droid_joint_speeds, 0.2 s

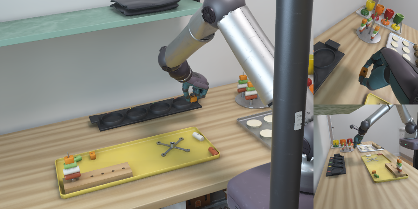R joints -24 42 -13 83 -40 53 132, 652 35 926, 33 2 -94, 7 -100 0, 11, tips 15 29 125, 15 67 125, 7 44 68, -10 41 61, -21 40 55. Torso joints 637. Base. Camera -553 526 1498, 87 -26 -41, -32 -94 -9

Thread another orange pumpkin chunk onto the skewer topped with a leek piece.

[0.40, 0.02, -0.08, -0.12, 0.07, -0.18, -0.34, 1.00, 0.000, 0.000, 0.000, 0.000, 0.000, 0.000, 0.000, 0.000, 0.000, 0.000, 0.000, 0.000, 0.000, 0.000, 0.000, 0.000, 0.000, 0.000, 0.00]
